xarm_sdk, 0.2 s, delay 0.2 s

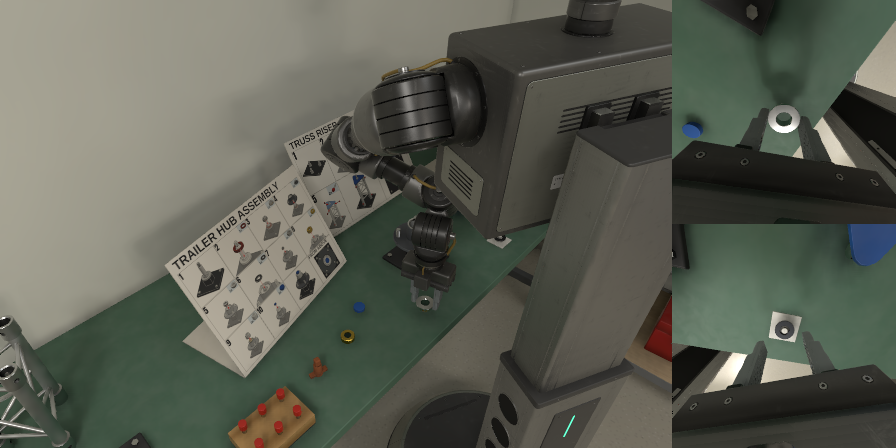R 323 -167 66, 0 0 -100, 77 -64 0, 50. L 163 148 45, 0 -1 -100, -76 -65 0, 42. Base. Camera -504 556 885, 75 -22 -62, -32 -95 -4
right.set_servo_cartesian([322.8, -166.8, 65.7, -179.8, 0.1, 50.1])
right.set_gripper_position(389)
left.set_servo_cartesian([162.7, 147.8, 44.6, 179.8, -0.3, -49.7])
left.set_gripper_position(326)
base.move(0.0, 0.0, 0.0)

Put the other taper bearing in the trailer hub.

right.set_servo_cartesian([322.9, -167.3, 65.5, -179.7, 0.0, 50.1])
left.set_servo_cartesian([211.1, 121.5, 118.7, 179.9, -0.2, -43.9])
left.set_gripper_position(260)
base.move(0.1, 0.0, 0.0)
